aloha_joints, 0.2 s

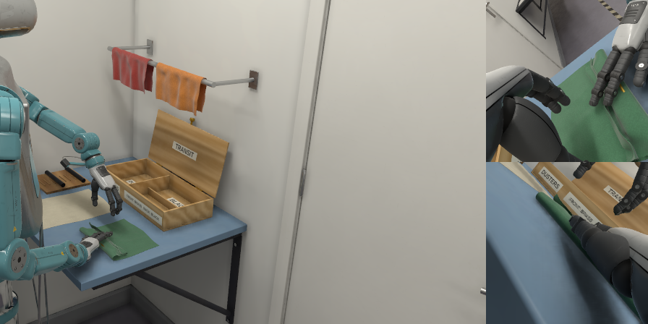R joints -5 14 -48 82 -33 -5 38, 298 24 760, 30 31 -90, 64 63 43, 30, tips 55 103 75, 27 143 97, 4 154 102. L joints 41 52 -74 108 63 -37 -17, 368 147 885, 1 -3 -100, -40 92 -3, 82, tips 15 2 124, 21 -95 125, 4 -95 125. Torso joints 425. Base. Camera -52 -1382 1675, 49 80 -36, 87 -49 9
[0.708, 0.907, -1.285, 1.876, 1.097, -0.645, -0.292, 0.85, 0.015, 0.002, 0.124, 0.021, -0.095, 0.125, 0.004, -0.095, 0.125, -0.079, 0.246, -0.843, 1.428, -0.573, -0.081, 0.672, 0.31, 0.055, 0.103, 0.075, 0.027, 0.143, 0.097, 0.004, 0.154, 0.102, 0.425, 0.000, 0.000, 0.000]

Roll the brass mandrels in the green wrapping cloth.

[0.726, 0.807, -1.294, 1.835, 1.049, -0.694, -0.267, 0.85, 0.015, 0.002, 0.124, 0.021, -0.095, 0.125, 0.004, -0.095, 0.125, -0.070, 0.249, -0.857, 1.424, -0.567, -0.099, 0.673, 0.28, 0.056, 0.103, 0.075, 0.027, 0.137, 0.104, 0.004, 0.153, 0.103, 0.425, 0.000, 0.000, -0.001]
